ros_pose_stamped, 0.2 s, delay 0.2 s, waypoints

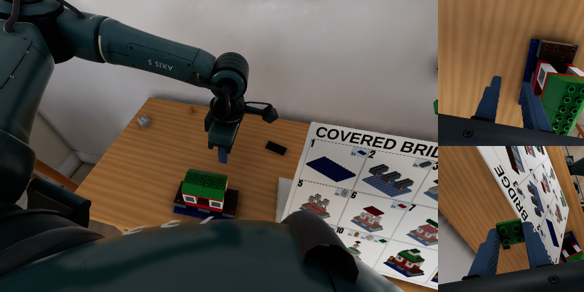R 440 -205 332, 1 1 -100, -99 16 -1, 31. L 385 126 124, -1 1 -100, -100 -8 1, 26. Base. Head 22 50. Camera 101 28 513, 59 24 -77, 37 -93 0
right_pose: {position: {x: 0.4397, y: -0.2046, z: 0.3324}, orientation: {x: -0.648, y: 0.762, z: 0.000, w: 0.005}}
right_gripper: {position: 0.0307}
left_pose: {position: {x: 0.3854, y: 0.1262, z: 0.1237}, orientation: {x: -0.735, y: 0.678, z: 0.007, w: 0.002}}
left_gripper: {position: 0.0264}
base: {forward: 0.0000, left: 0.0000, turn_left: 0.000}
head: {pan: 0.380, tilt: 0.878}

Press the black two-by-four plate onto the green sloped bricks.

right_pose: {position: {x: 0.4397, y: -0.2046, z: 0.3324}, orientation: {x: -0.648, y: 0.762, z: 0.000, w: 0.008}}
right_gripper: {position: 0.0000}
left_pose: {position: {x: 0.4811, y: 0.0582, z: 0.1047}, orientation: {x: -0.687, y: 0.727, z: 0.003, w: 0.003}}
left_gripper: {position: 0.0370}
base: {forward: -0.0001, left: 0.0005, turn_left: 0.000}
head: {pan: 0.379, tilt: 0.878}
